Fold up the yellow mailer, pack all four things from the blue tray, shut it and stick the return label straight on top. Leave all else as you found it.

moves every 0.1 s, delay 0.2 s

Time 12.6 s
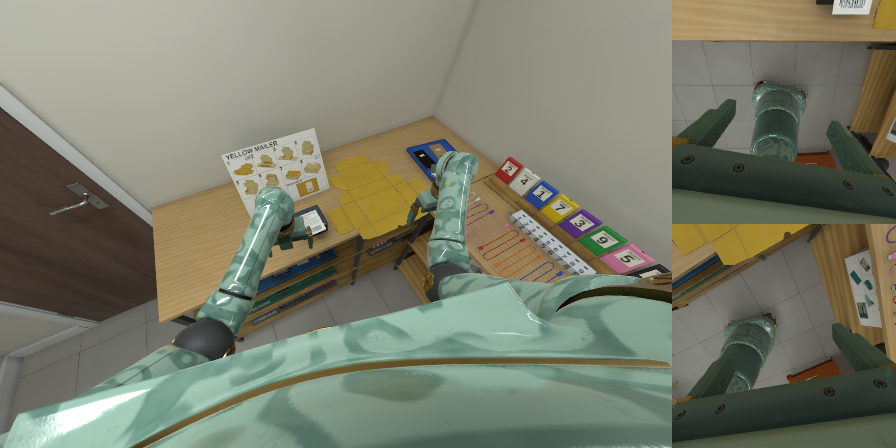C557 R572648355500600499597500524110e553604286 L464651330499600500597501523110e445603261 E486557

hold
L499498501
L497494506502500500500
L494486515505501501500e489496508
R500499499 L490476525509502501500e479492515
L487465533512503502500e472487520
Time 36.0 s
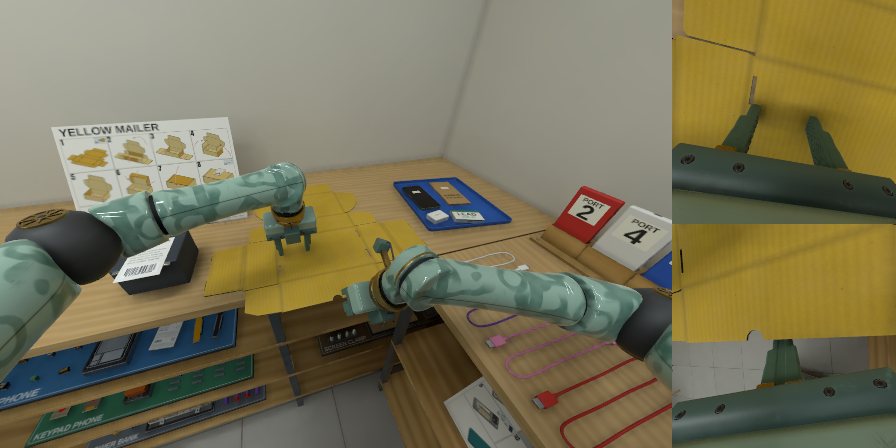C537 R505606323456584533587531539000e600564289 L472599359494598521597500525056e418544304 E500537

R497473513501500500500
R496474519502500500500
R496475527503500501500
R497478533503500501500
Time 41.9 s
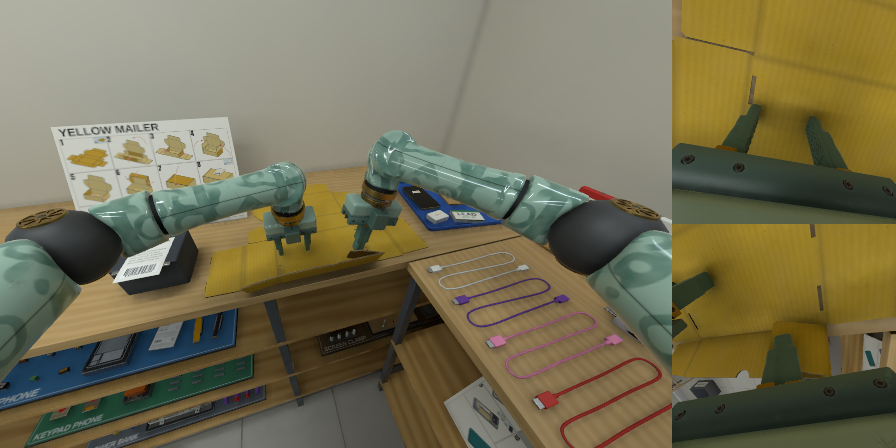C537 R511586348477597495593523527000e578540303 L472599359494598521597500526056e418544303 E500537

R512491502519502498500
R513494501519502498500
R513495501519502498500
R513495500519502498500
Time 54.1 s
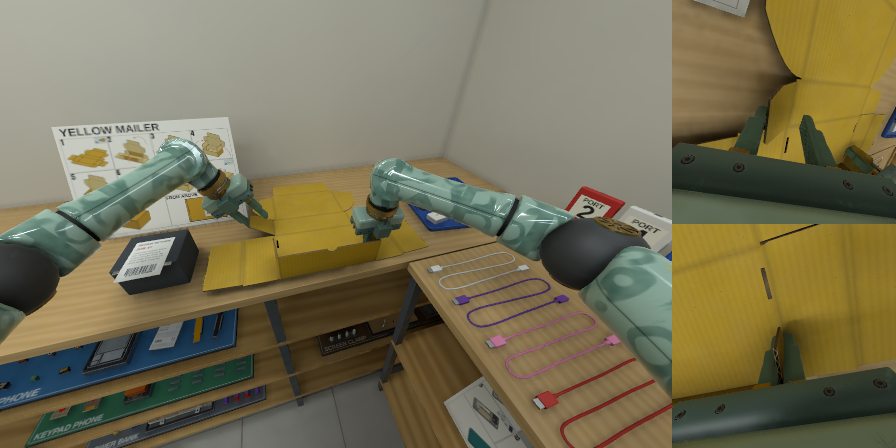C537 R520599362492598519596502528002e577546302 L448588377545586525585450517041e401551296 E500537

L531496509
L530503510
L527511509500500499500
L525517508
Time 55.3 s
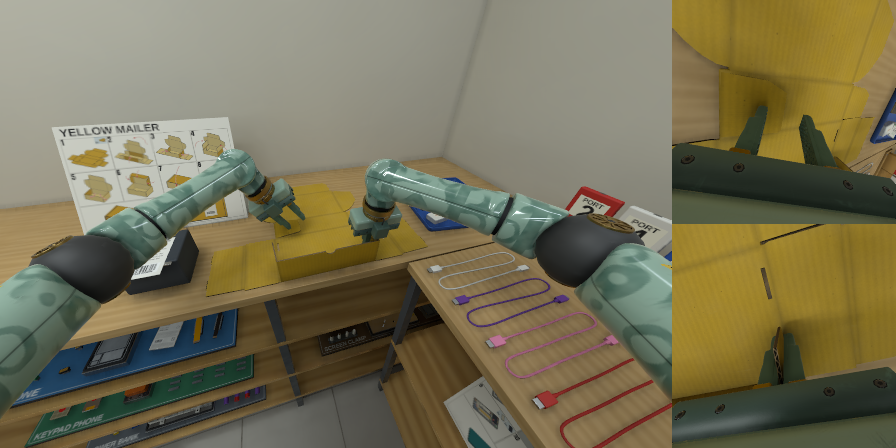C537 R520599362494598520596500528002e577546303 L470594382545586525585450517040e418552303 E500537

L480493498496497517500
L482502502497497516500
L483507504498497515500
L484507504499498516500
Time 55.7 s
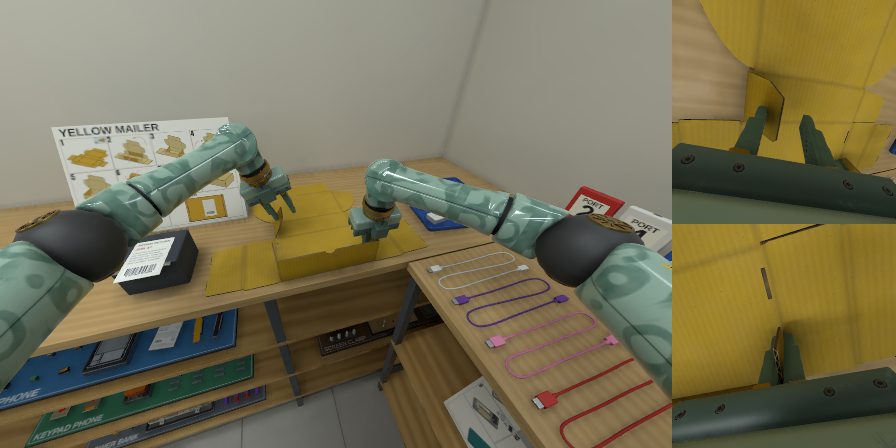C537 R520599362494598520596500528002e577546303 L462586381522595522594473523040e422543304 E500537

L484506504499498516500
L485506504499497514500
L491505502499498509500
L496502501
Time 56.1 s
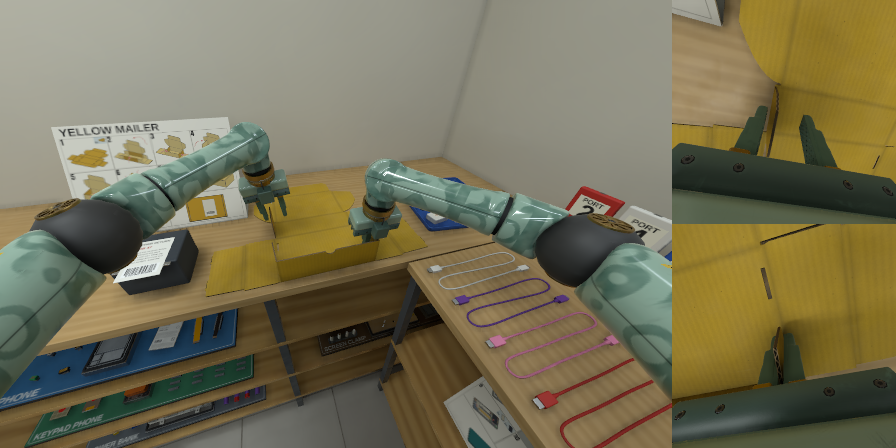C537 R520599362494598520596500528002e577546303 L456589382502598520596492526040e426541305 E500537

hold
hold
R500505500494500498540 L500501504500500500460
R499500501491500498540 L500501505
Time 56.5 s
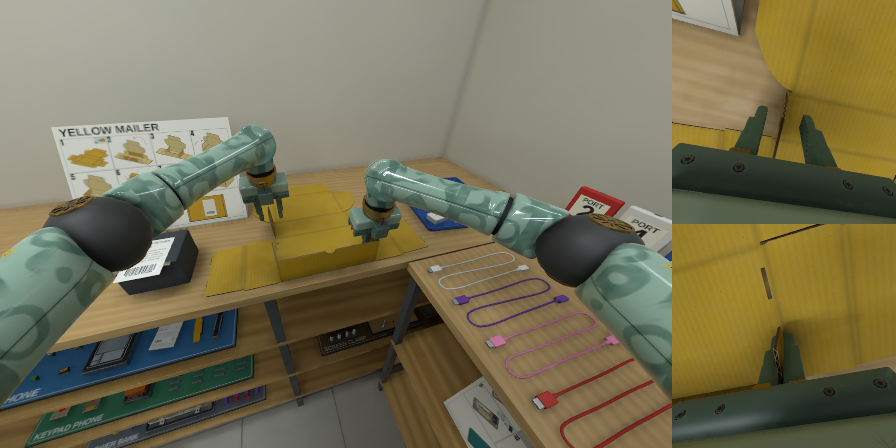C537 R520599362494598520596500528002e577546303 L453590382494598520596500528040e429541306 E500537

R495500500493500498540 L501501504
R490499497498500499540
R485500494500501499540
R481502494500500500530
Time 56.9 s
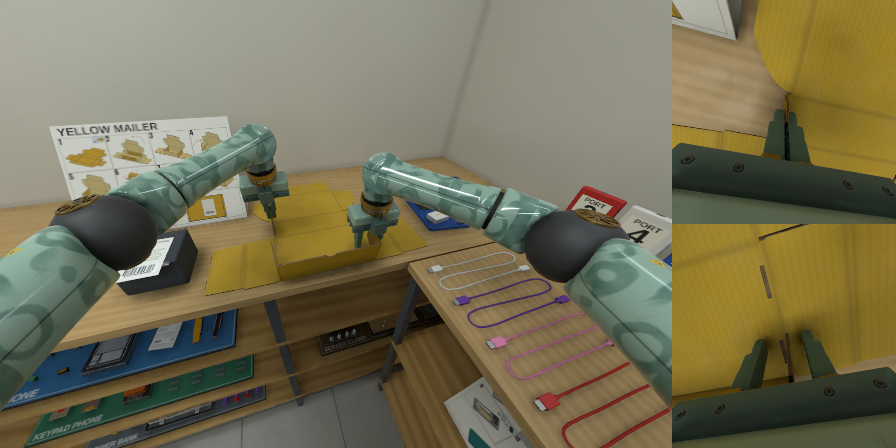C537 R518599361497599512596500528062e571545303 L454590383494598520596500528002e431540305 E500537

R484507495
R489512496
R494513497
hold
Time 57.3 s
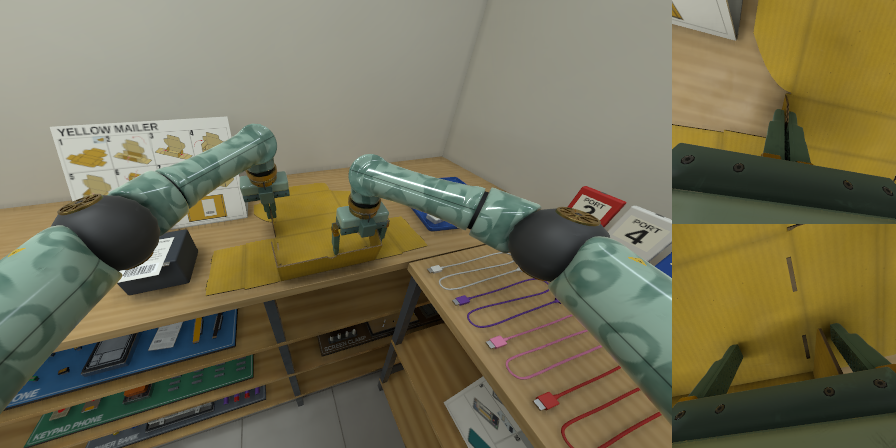C537 R513599360497599512596500528107e568545304 L453590384494598520596500528002e431540305 E500537

hold
L502498497499500499506
L503495493
L505492488499501498500e483494499
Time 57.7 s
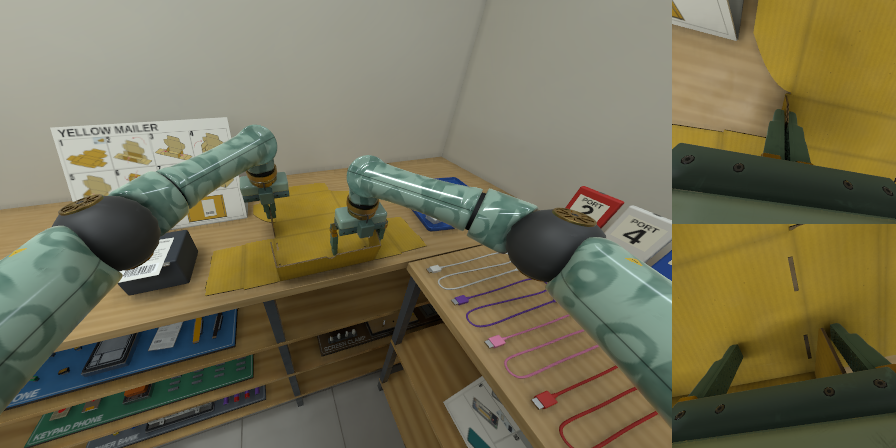C537 R512600360497599512596500528107e567545304 L453590384493598520596501528002e431540306 E500537

R495513498 L507490483498501498500
L509490478
L510492475497501498500
L511496474
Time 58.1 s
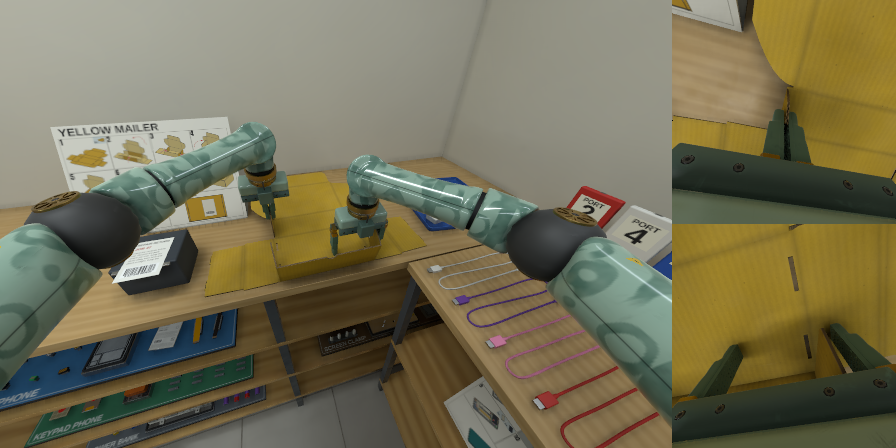C537 R512599360497599512596500528107e567545304 L454587379493598520596501528003e425539305 E500537

L512500474497501497500
L511504474
L510508476496502497500
L509510480
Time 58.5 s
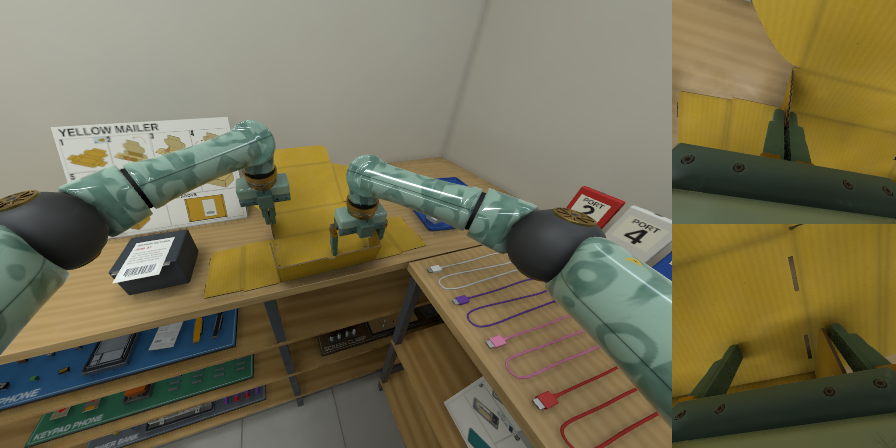C537 R512599360497599512596500529107e567545304 L457585369493598519596502529003e415538303 E500537

L509512482
L508512485497501498500
L506512488
L505508493
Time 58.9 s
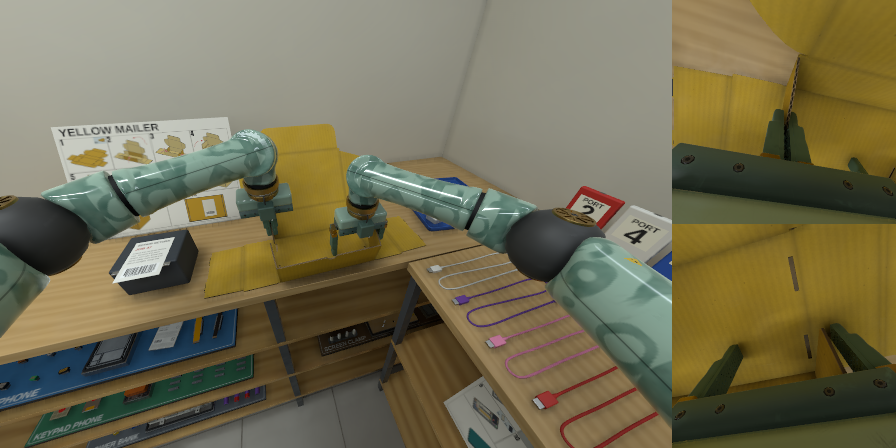C537 R512599360497599512596500529107e567545304 L459588362494598517596501528003e412539302 E500537

L503505496
hold
hold
L503506497
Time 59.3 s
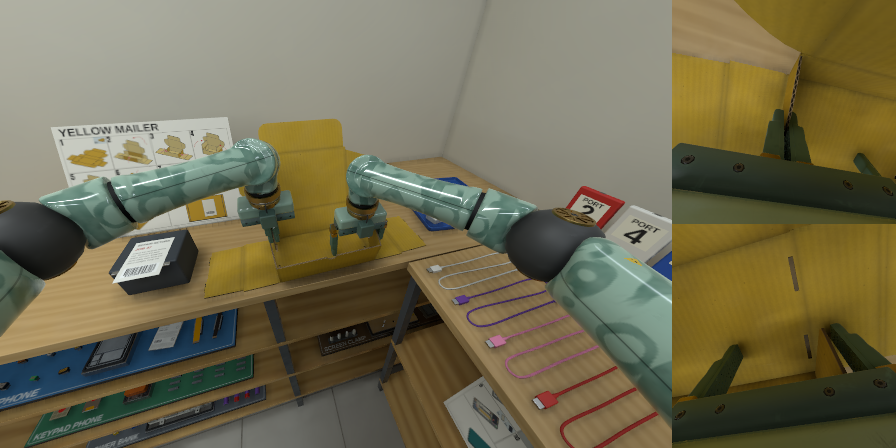C537 R512599360497599512596500529107e567545304 L460590359494599516596501528003e410540301 E500537

L504510495
L503513494
L503514495498501499506
L501518497
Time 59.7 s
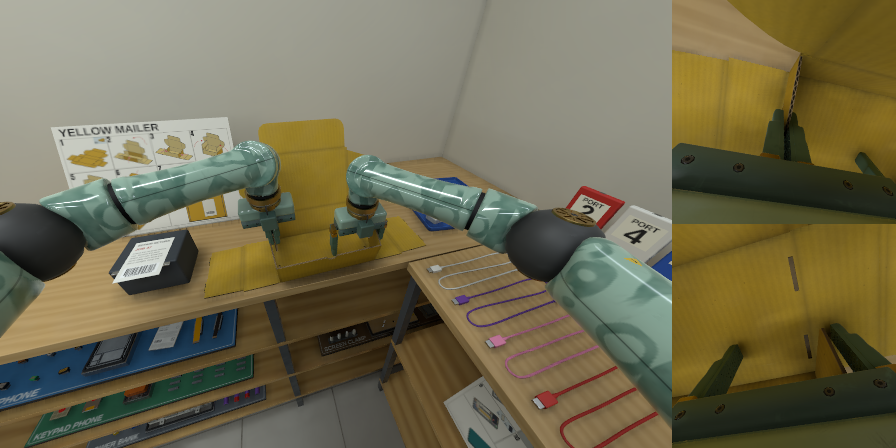C537 R512599360497599512596500529107e567545305 L461591358494599516596501529004e410540301 E500537

R496513499499502500500 L500522499
L499523501
L498525500
L498520500
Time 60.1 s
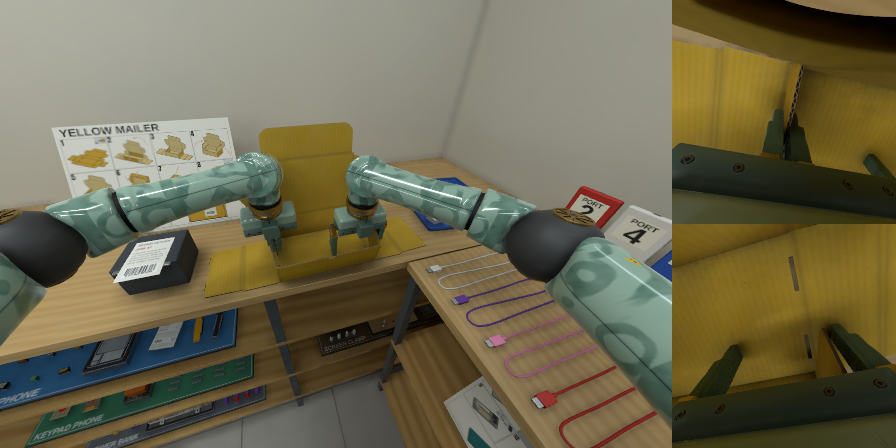C537 R512599360497599512596500529107e566545305 L461596356495599515596501528004e410543301 E500537

hold
hold
R498513499 L500513501499501500500
R501513498499502500500 L503513500 B501501502
R506513496499503500500 L507513500499502500500 B502502505
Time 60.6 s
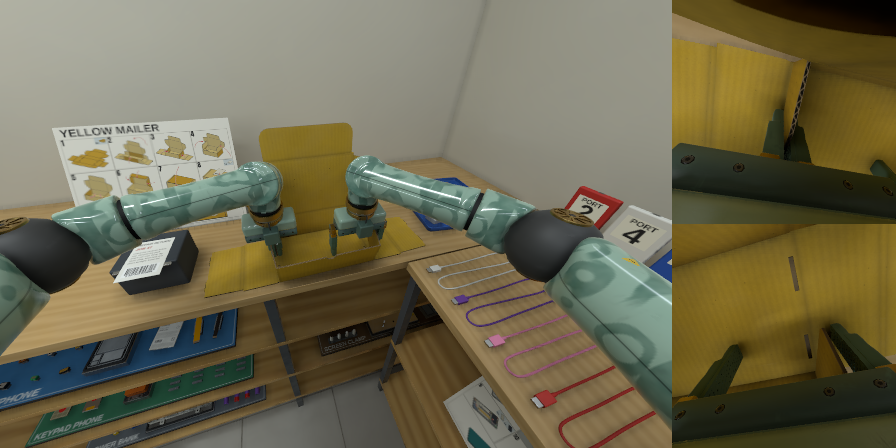C537 R511600361497599512596500529107e566546305 L461599356495599515596500528004e409545301 E500537

R510513494499503500500 L511513499 B504502508
R513513493499504500500 L515513499499503500500 B505503511
R517513491499504500500 L519513498499504500500 B506504514
R520513490498504500500 L522513498499504499500 B506505515
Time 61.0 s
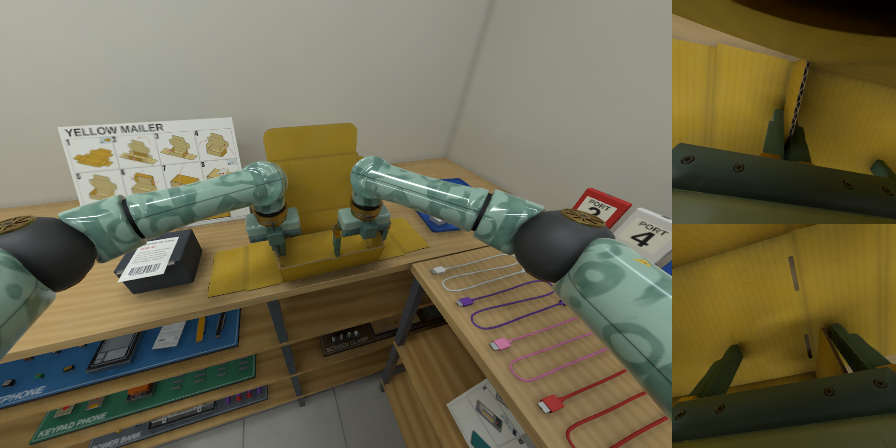C537 R514599359497599513596500527107e570546304 L464599356495599515596500527003e411545302 E500537

R523513489498505500500 L524513497499504499500 B507506517
R526513487499505500500 L527513496499504500500 B508507519
R528513485499505500500 L530513494499505500500 B509507521
R529513484498505500500 L531513494499505500500 B510507523
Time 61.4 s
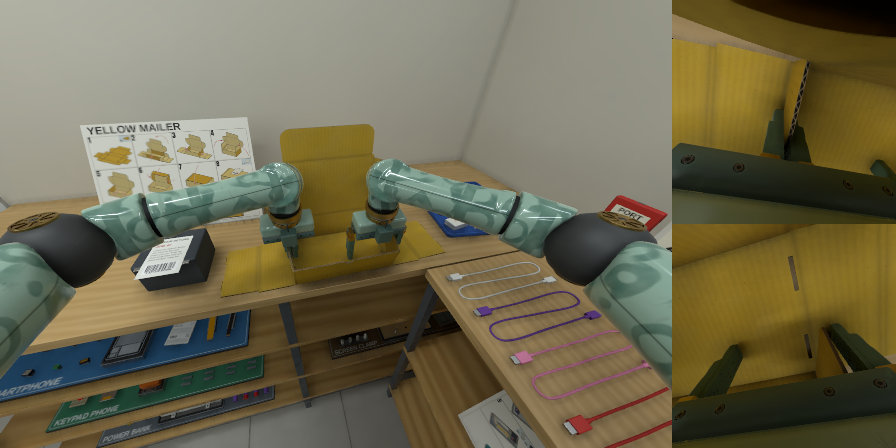C537 R525599355497599513598500522107e582545302 L474599354496599516598500521003e418545304 E500537

R530513483498506500500 L532513493499505500500 B510507524
R530513483499506500500 L533513492499506500500 B510508524
R530513482499505500500 L533513492499506500500 B510508524
R529513482499505500500 L532513491499505500500 B510508524
